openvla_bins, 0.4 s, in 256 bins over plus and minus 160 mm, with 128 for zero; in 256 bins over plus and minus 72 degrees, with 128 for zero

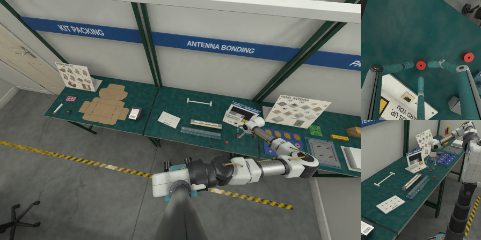R 567 140 1154, 1 41 91, -98 -17 8, 39, tips 0 -26 199, 23 13 199, -22 13 199. Base. Camera 1159, -1 -42 -91

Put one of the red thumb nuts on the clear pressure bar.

128 137 146 127 128 128 58 128 128 128 128 128 128 128 128 128 128 128 128
